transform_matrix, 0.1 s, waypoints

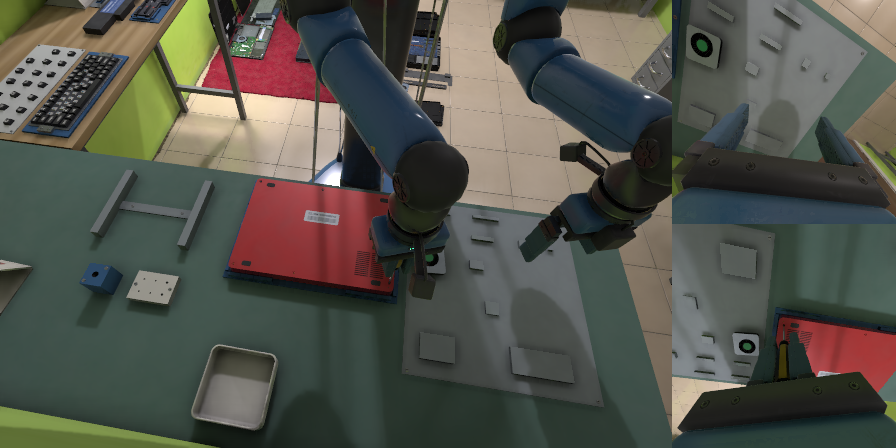R 545 85 117, 0 0 -100, 35 -94 0, 18. L 480 339 135, 0 0 -100, -30 95 0, 94. Base. Camera 794 19 633, -51 -7 -86, -16 99 2
right matrix: 0.938 0.347 -0.001 0.545 0.347 -0.938 0.001 0.085 -0.001 -0.001 -1.000 0.117; gripper: 0.018
left matrix: -0.954 -0.298 0.002 0.480 -0.298 0.954 0.000 0.339 -0.002 -0.001 -1.000 0.135; gripper: 0.094
base: 0.000 0.000 0.000

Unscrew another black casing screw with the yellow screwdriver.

right matrix: 0.964 0.264 -0.002 0.547 0.264 -0.964 0.001 0.070 -0.001 -0.001 -1.000 0.117; gripper: 0.000
left matrix: -0.956 -0.294 0.000 0.480 -0.294 0.956 -0.002 0.339 0.000 -0.002 -1.000 0.136
